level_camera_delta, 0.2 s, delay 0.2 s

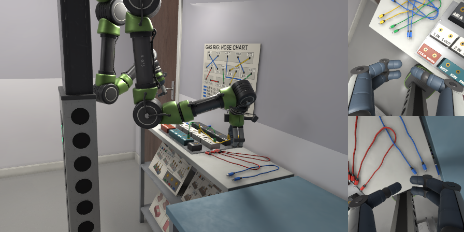R 253 368 1017, 3 100 0, 6 0 -100, 16, tips 0 -17 130, 12 16 131, -12 16 130. L -90 274 1562, -4 94 34, 79 24 -56, 16, tips 0 17 129, 12 -16 131, -12 -16 130. Base. Camera 1334, 1 24 97, 100 -3 0

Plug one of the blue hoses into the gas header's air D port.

R500561443480513549499t500500500i500501499m500500500 L500500500500500500499t500500500i500499500m500500500 B500500500
